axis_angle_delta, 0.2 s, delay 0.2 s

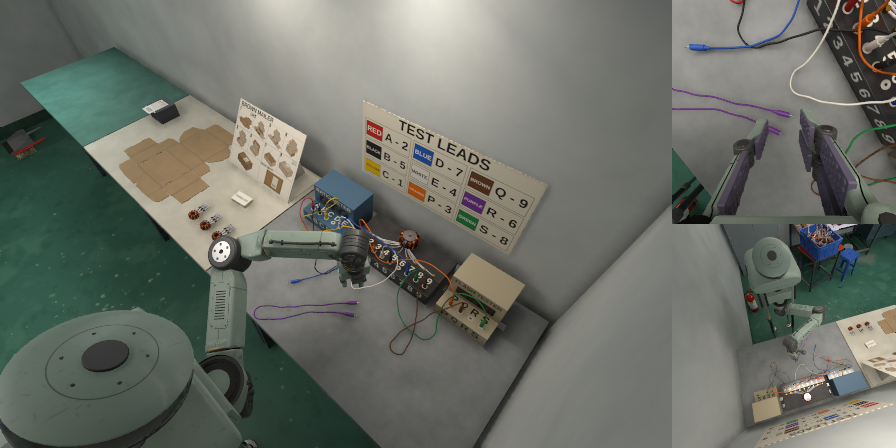R 687 -2 150, 11 15 -98, 85 -53 1, 36. Base. Camera 262 -396 1122, 44 46 -77, 69 -73 -4

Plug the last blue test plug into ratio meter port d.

position: -1.4 3.4 -0.2; rotation: -0.24 0.07 0.97 41.3
base: 0.0 0.0 0.0
